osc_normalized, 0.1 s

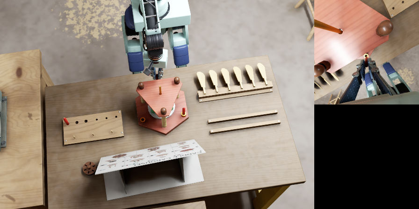R 377 -37 127, -1 0 -100, -27 -96 0, 11. Base. Camera 1286 -96 1747, -43 2 -90, 14 99 -4

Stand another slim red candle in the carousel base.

[0.001, 0.002, -0.042, 0.009, -0.002, 0.021, 1.00, 0.000, 0.000, 0.000]
